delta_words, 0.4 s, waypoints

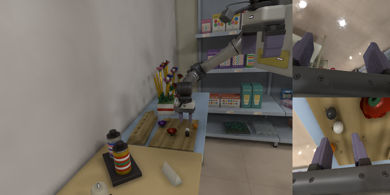R 175 434 914, 0 100 -1, -92 1 39, 38. L 298 59 507, 0 100 0, -1 0 100, 94. Base. Camera 525, -3 30 95, 100 9 0

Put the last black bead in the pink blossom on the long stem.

R down 30 near 32 tipaway 1 ccw 3 B500500500
